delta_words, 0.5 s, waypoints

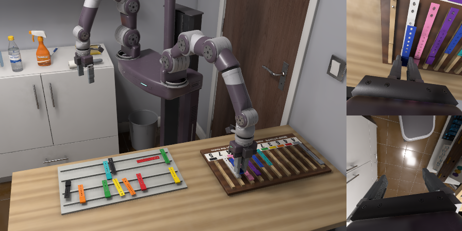R -412 771 1582, -1 100 0, 65 0 -76, 94. L 291 880 1035, 2 100 -9, 95 1 31, 19. Base. Camera 950, 2 53 85, 100 -3 0

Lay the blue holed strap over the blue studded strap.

R right 0 L right 111 down 2 away 13 tipright 1 close 19 B500500500
